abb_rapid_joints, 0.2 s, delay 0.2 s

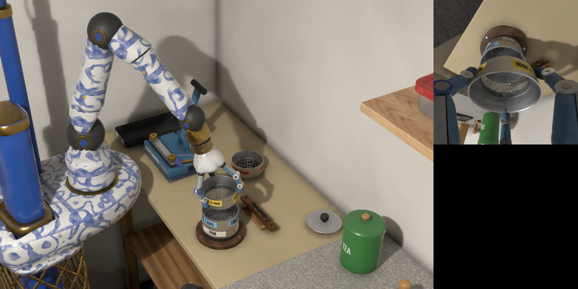R joints 36 10 -19 131 10 22 -69, 300 -324 157, 19 -25 -95, 98 13 16, 105, tips 0 -62 147, 52 29 147, -51 29 147. Torso joints 586. Base. Camera -648 -1474 1333, 52 64 -56, 77 -64 -1
MoveAbsJ [36.1,10.0,-18.8,131.1,10.1,21.8,-69.0], vmax, fine, tool0;
g_MoveTo 104.5;
Set_thumb [0.0,-61.8,146.8];
Set_index [52.1,29.2,146.7];
Set_middle [-51.5,29.3,146.9];
Set_torso [586.1];
Set_base [0.0,0.0,0.0];

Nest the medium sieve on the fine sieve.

MoveAbsJ [37.2,14.2,-17.7,131.0,11.3,18.8,-70.2], vmax, fine, tool0;
g_MoveTo 89.7;
Set_thumb [0.0,-27.0,142.7];
Set_index [8.2,4.1,135.8];
Set_middle [-9.1,6.6,137.0];
Set_base [0.0,0.1,0.0];
